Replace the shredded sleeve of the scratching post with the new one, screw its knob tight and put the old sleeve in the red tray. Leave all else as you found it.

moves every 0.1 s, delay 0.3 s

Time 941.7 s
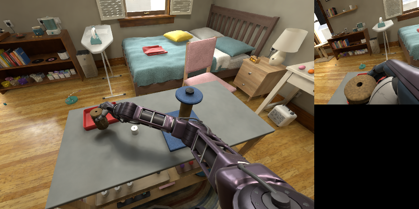C544 R427612350419556484481500598048t513509605i518570606m503569605r489567602l477567591e529599314

R495518532500505499500
R496523516t499510499i499495500r501498500
R496518506
R496509503500500500500
hold
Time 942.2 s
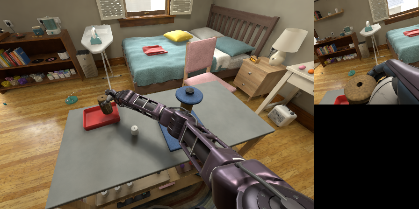C544 R426615375417556495494500600048t513509605i518570606m503569605r489567602l477567591e517591317

hold
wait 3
R498503504
hold
hold
R497503503
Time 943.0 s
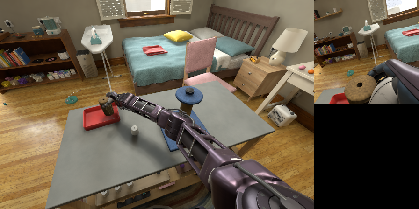C544 R426619376417556496495500600047t512509605i517570606m503569605r489567602l477567591e515591317

hold
R497508503
R497517504
R496523504t501509499m501496499
R496525504
R496523504
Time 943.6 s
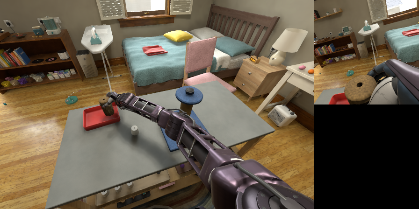C544 R426620376417556496495500600047t512509605i517570606m503569605r489567602l477567591e516592316

R496520504
R497514505
R497509505
hold
hold
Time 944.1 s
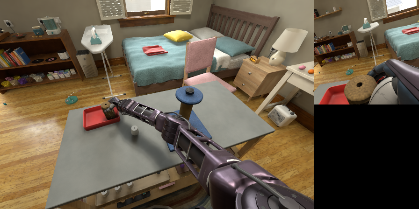C544 R426629375417556496495500600047t512509605i517570606m504569605r489567602l477567591e512593314

hold
hold
R495506505
R495506506
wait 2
Rt500507500i501497500m500498500
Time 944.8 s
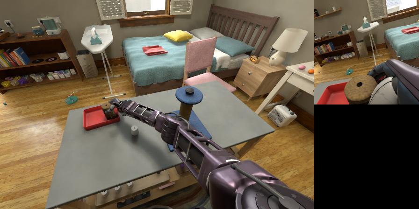C544 R426630376417556496495500600047t513509605i517570606m504569605r489567602l477567591e512593314

R497505505t500502500i500499500m500499500r500499500
Rt500499500i500501500m500501500r500501500l500501500
R499503505t500497500i499503500m500503500r500504500l500504500
R507497505t500496500i500505500m500505500r500506500l500506500
R517490506t500484499i500516499m500516500r500517500l500515497
R528481506t500483498m500518500r500518500l500516495
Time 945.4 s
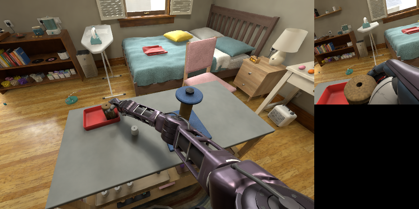C544 R426630376417556496495500600049t513508605i518570606m504569605r489567602l477567591e512593314

R533472505t500488498i500511498r500513500
R530463504r500507500l500506497
R524455503r500503500
R519454503i500501500
R516456503
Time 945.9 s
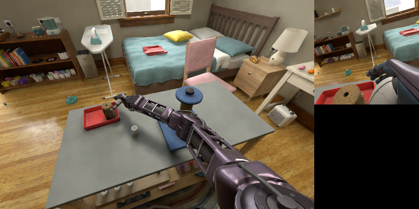C544 R438621376417556496495500600080t513491603i517587605m504588606r489587602l477585587e528594317

R512465503
R508476503
R503489503
hold
hold
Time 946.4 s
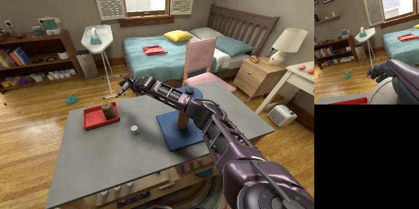C544 R449597377417556496495500600080t513490603i517589604m504590605r489590602l477588586e541585322

R498502502
hold
hold
R498502503
hold
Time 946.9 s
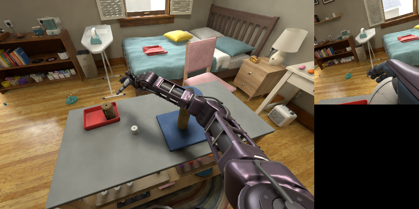C544 R451594377417556495494500600080t513490603i517589604m504590605r489590602l477588586e543583322

hold
hold
hold
hold
